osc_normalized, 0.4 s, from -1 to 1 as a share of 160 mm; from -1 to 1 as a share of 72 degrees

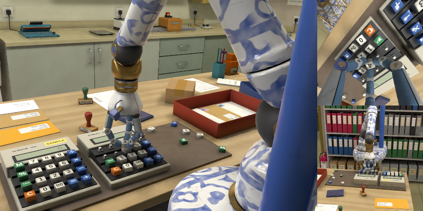R 448 128 87, 0 1 -100, 94 34 0, 19, tips 0 -19 146, 14 8 145, -16 9 146. Base. Camera -241 437 487, 80 -48 -36, -49 -87 6

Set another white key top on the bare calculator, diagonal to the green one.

[0.053, 0.108, 0.000, 0.002, -0.001, 0.286, 0.94, 0.000, 0.000, 0.000, 0.000, 0.000, 0.000, 0.000, 0.000, 0.000, 0.000, 0.000, 0.000]
